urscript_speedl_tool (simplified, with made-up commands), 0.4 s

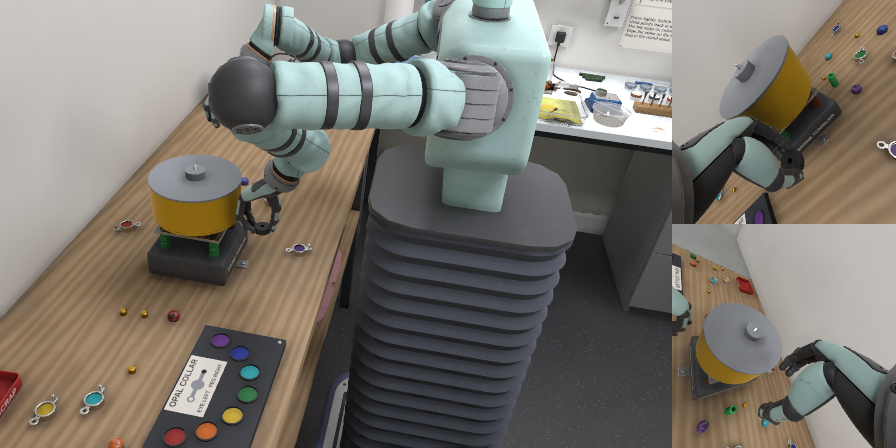R -167 554 1150, 1 100 0, -92 1 -39, 50, tips 13 8 105, 18 71 106, 4 71 105. L -89 685 975, 12 99 -3, 97 -12 -19, 22, tips 13 -21 104, 18 -56 106, 3 -55 105. Base. Camera 822, 4 57 82, 100 -7 0

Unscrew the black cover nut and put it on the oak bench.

right: speedl(in_tool([0.132, 0.156, 0.029, 0.01, -0.02, -0.06]), a=5)
right: rq_move(97)
right: set_thumb([0.000, 0.000, 0.000])
right: set_index([0.000, 0.000, 0.000])
right: set_middle([0.000, 0.000, 0.000])
left: speedl(in_tool([-0.006, -0.010, 0.210, -0.01, -0.07, 0.62]), a=5)
left: rq_move(233)
left: set_thumb([0.000, 0.000, 0.000])
left: set_index([0.000, 0.000, 0.000])
left: set_middle([0.000, 0.000, 0.000])
set_base([0.000, 0.000, 0.000])
